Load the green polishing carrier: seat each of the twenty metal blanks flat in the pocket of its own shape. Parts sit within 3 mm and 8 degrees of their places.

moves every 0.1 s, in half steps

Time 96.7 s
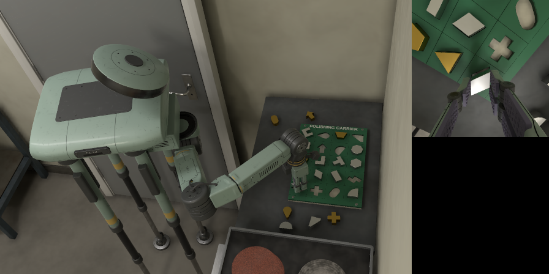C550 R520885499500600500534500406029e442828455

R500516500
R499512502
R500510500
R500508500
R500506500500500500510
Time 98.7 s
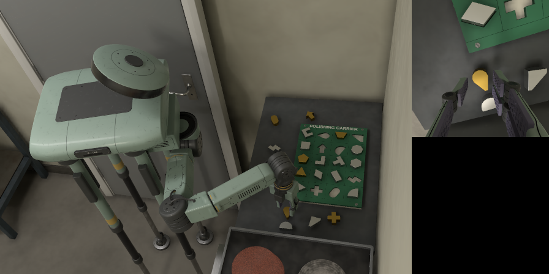C550 R508885476500600500587500450041e422836450

hold
R500502500
hold
hold
R500510500
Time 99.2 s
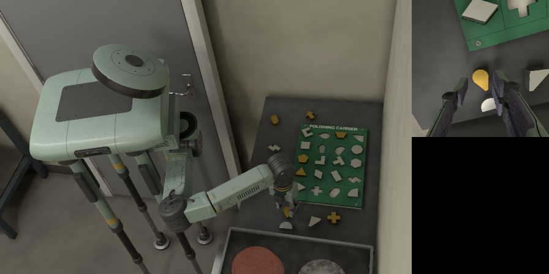C550 R507885476500600500587500451041e421836450

R500518500
R500520500
R500516500
R500512500
R502506501500500500484
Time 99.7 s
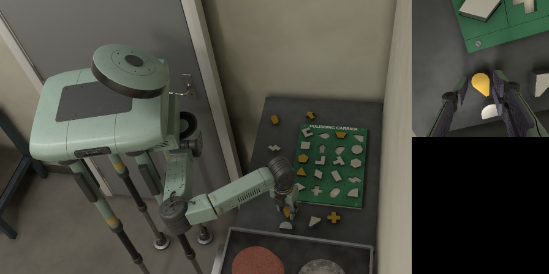C550 R507890476500600500587500450041e421838449

hold
R500500500
hold
hold
hold
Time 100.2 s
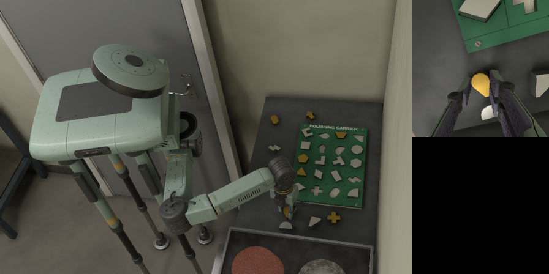C550 R508890476500600500587500450029e421838449

R500500500500500500493
R500500500500500500504
R500498500
R500484500
R501466502500502500500
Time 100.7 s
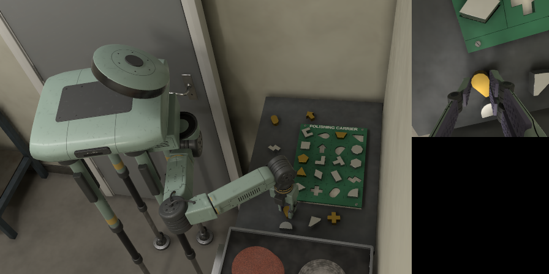C550 R508888476500600500587500450029e422837450

R507456512500508500500
R516454530500518500500
R530462554500532500500
R541472574500544500500
R547486582500550500500
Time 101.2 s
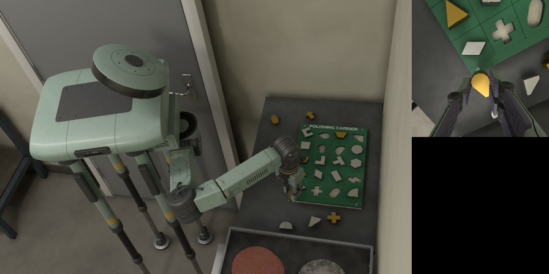C550 R515878490500600500569500428029e431828453

R546494584500552500500
R546498584500550500500e578494518
R546498584501550498500e579502521
R547500582501552498500e580504525
R546498584500552500500e582508528
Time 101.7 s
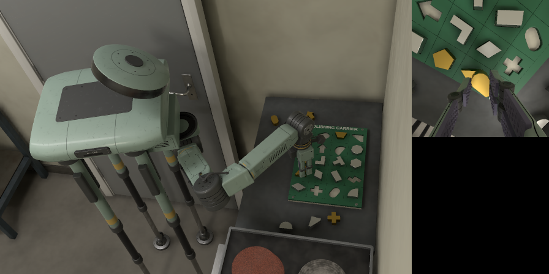C550 R528877513500600500527500404029e452824460

R546500584502552501500
R545500582501550498500e574498540
R545498582501550498500e575508543
R547500582501552498500e569498549
R547504582501552498500e567492557
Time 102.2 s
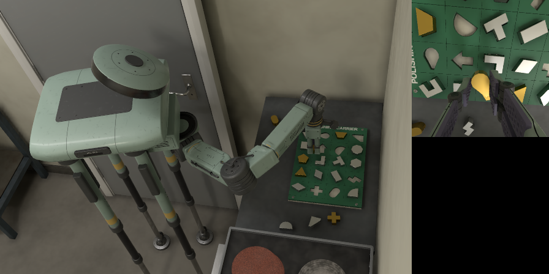C550 R540878536499600500479500402029e474824472

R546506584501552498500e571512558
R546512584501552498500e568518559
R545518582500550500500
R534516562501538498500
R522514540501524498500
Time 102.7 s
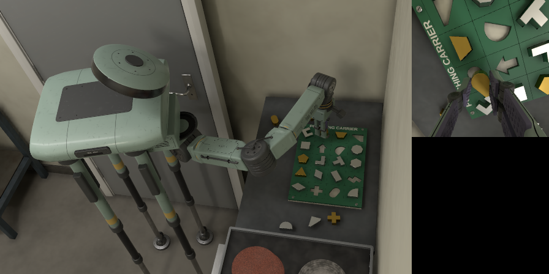C550 R551882557500600500441500420029e490826489

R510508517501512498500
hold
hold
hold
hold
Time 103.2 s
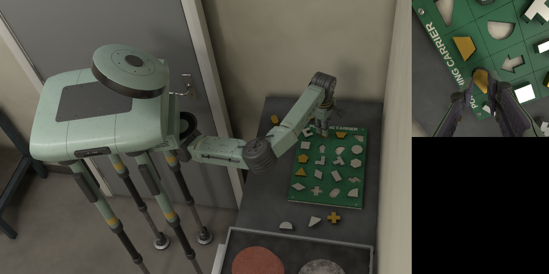C550 R552882558500600500438500422023e492826490

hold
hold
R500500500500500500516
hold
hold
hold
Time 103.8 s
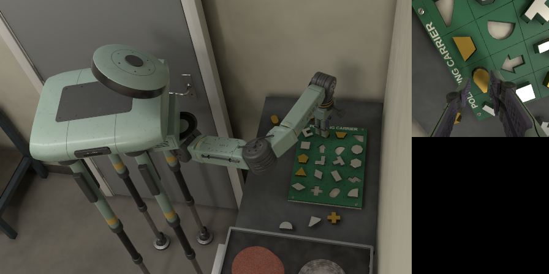C550 R552882558500600500438500422037e492826490

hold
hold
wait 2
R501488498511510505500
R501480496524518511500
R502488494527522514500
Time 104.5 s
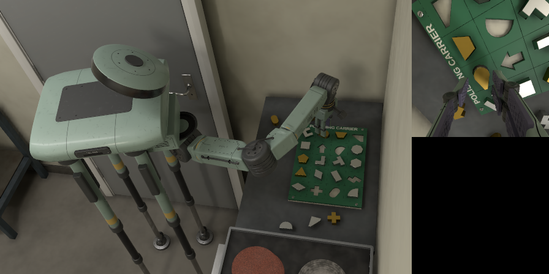C550 R552880558496600509433504426039e491828488

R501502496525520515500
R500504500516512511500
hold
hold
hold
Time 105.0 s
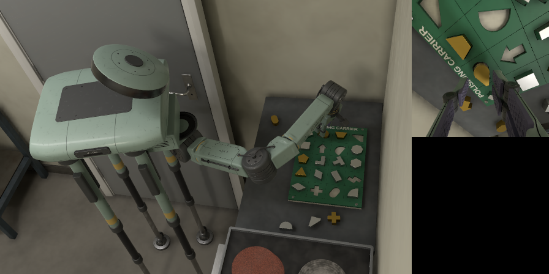C550 R552880557490597521425507434039e490832485

R498518499501500498500
R498532499
R500530500499502498500
R499518502
R500510500500500500500
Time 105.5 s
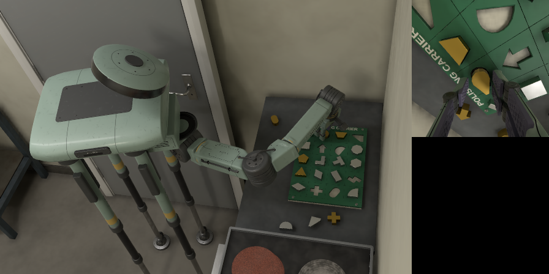C550 R551886557492598521425508434039e490834484

R501506498
hold
R499500502500500500486
R500500500
hold
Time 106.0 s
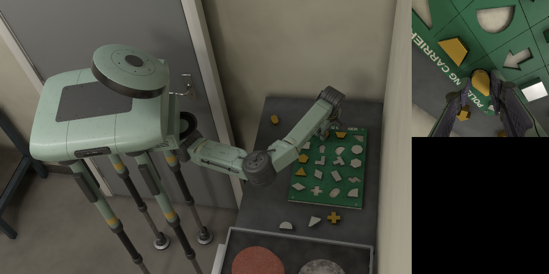C550 R552887557492597521425508434030e490834484

hold
R500500500500500500493
hold
R500498500
R500484500
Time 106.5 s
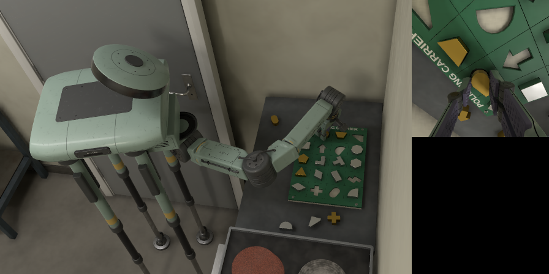C550 R552886557492597521425508434029e490834484

R500470500498498499500
R499472502490490493500
R499482504479482488500
R501496504472478488500
R501502504474478488500
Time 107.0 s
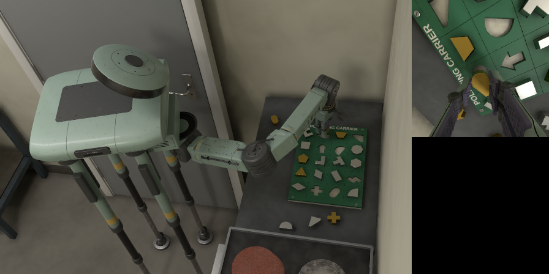C550 R552882558498600505435502424029e491828488

R501504502485486494500
hold
R500498500
R500498500500500500500
R500500500
R500508500
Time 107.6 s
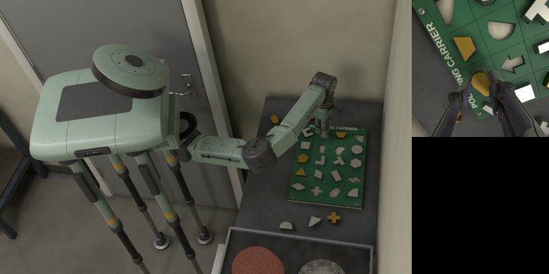C550 R552882558500600500438500421029e492826490

R500516500500498500500
R500518500
R500516500
R500512500
R500508500
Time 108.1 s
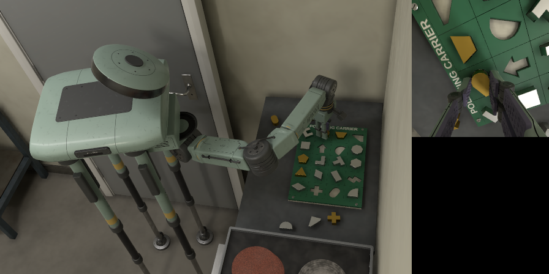C550 R552886558500600500439500421029e492828490

R500506500
R500504500500500500510
R500502500500500500508
hold
hold
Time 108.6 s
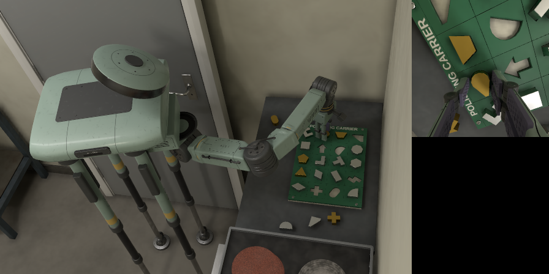C550 R552888558500600500439500421037e492828490

R500498500
R500484500
R499470502500500500506
R494462515500502500500
R489462532500504500500
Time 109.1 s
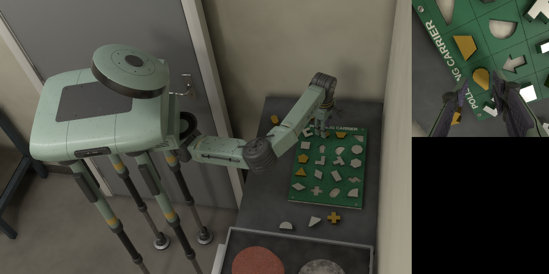C550 R551882559500600500438500421043e492826491

R480472557500506500500
R470484581500508500500e526502541
R467504592500508500500e535524544
R470522589500510500500e534522547
R477534566500508500500e525516536
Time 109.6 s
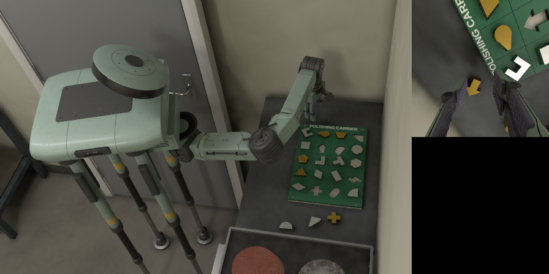C550 R544880580500600500433500426043e498826502

R483536543500504500500
R492522521
hold
hold
R500500500
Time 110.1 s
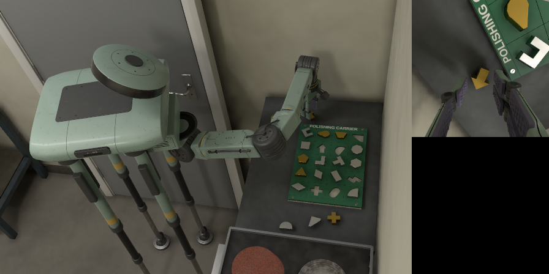C550 R541885585500600500431500427043e500828505

hold
R500506500
R500516500500498500500
R500522500
R500518500
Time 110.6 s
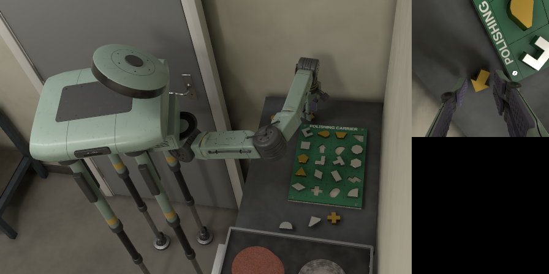C550 R541888585500600500432500427043e501830505

R500512500
R500508500
R500506500500500500486
hold
hold
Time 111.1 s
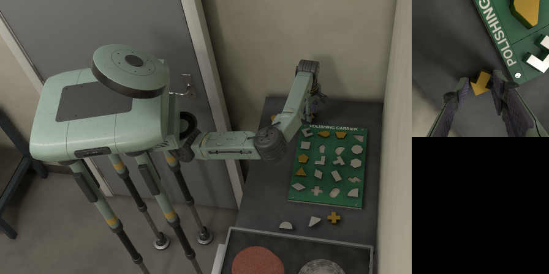C550 R541890585500600500432500427035e501831505

hold
R500498500500500500493
hold
R500490500
R500474500
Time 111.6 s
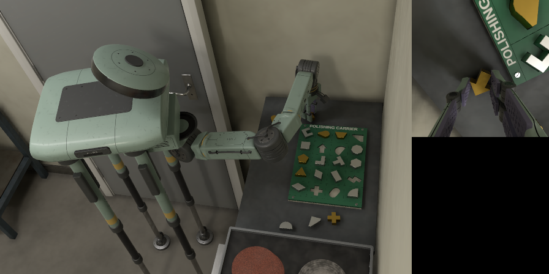C550 R541889585500600500432500427032e501830505

R501462490500504500500
R503454474500510500500
R507458448500522500500
R509468419500534500500
R512480399500544500500
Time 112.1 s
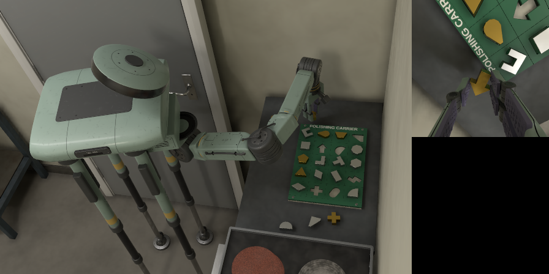C550 R543879574500600500421500439032e495824497

R513490396500546500500
R513502396499546502500
R512514395499544502500
R512520410500538500500e464510452
R508520438498526499500e478512469
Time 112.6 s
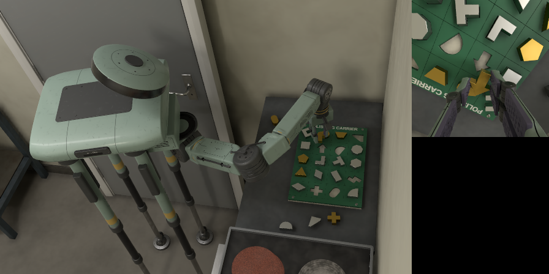C550 R547880547500600501403500476032e484824481

R504514464498516499500
R501506488
hold
hold
hold
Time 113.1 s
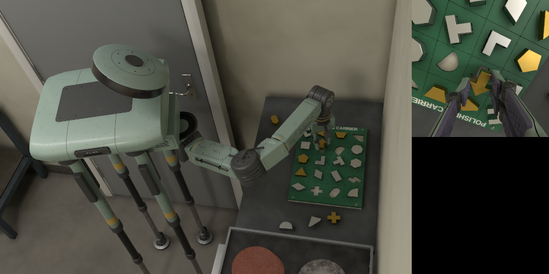C550 R547882542500600500401500483032e482825479

R502508501
R502518501499500502500
R500520500
R500516500
R499512502
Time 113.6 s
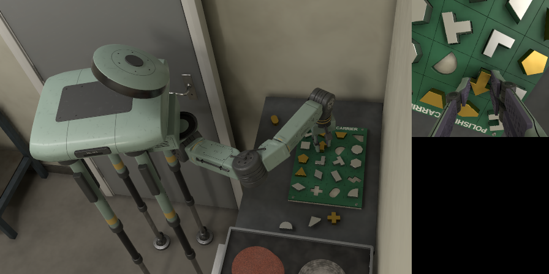C550 R548886542500600500401499483032e483827479

R499510502
R500508500
R500504500500500500510
R500502500500500500508
hold
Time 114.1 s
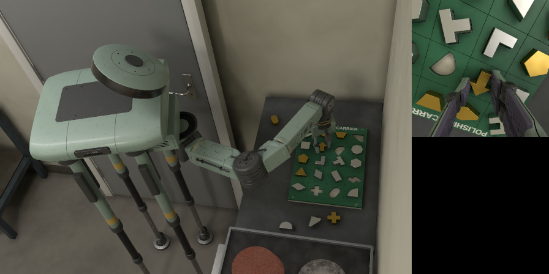C550 R548888542499600500401499483036e483827479

hold
R500498500
R500484500
R498470499
R485462502500496500500
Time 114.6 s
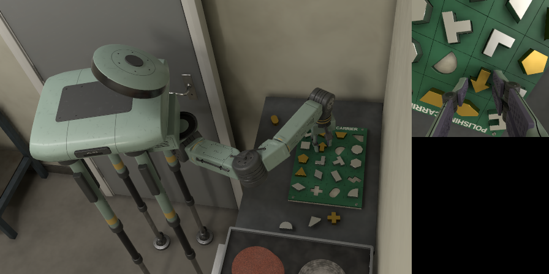C550 R547885542500600500402499483040e483826479

R470462504500488500497
R444470507500478500500e478504477
R422478511500470500500e476524466
R413488512500468500500e471520464
R411496512499466502500e469508470
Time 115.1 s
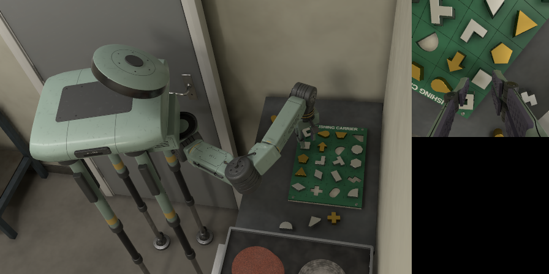C550 R531878544501600500407501462037e476827473

R411504512499466502500e470508473
R413512512501466502500
R413522512501466502500
R416528511499468502500
R435528508499476502500
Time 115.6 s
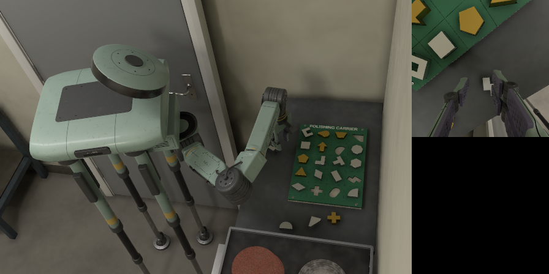C550 R507882547501600499424500435037e469830466

R458524507501484502500
R480514503
R496504501
hold
hold
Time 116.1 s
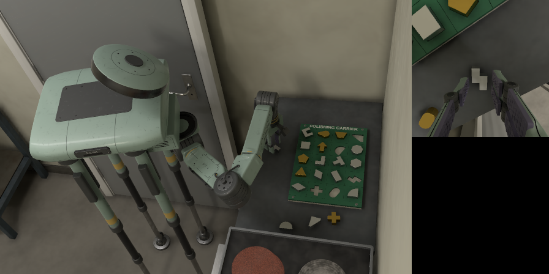C550 R502885548500600500429500430037e468832464

R499512502
R501522502500498500500
R501522502
R500516500
R500510500
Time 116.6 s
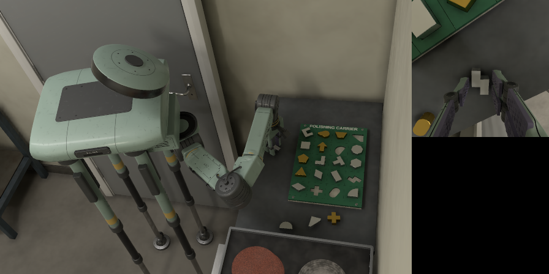C550 R502889548500600500429500429037e468833464

R500506500
hold
hold
R500500500500500500486
hold
hold
